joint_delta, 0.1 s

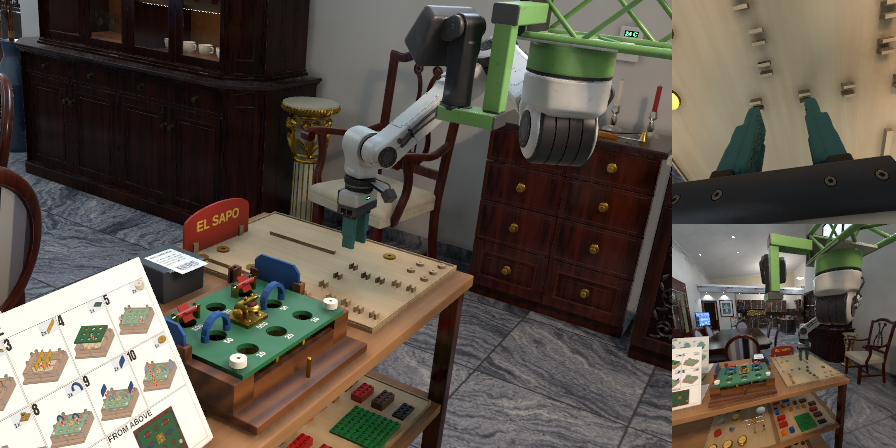R joints 57 104 -125 121 84 -53 62, 770 -106 103, 0 0 -100, 0 100 0, 41. Torso joints 479. Base. Camera -2 1268 720, 48 -80 -35, -84 -54 8

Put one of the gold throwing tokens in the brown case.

R537492478468502518432500 B500500500
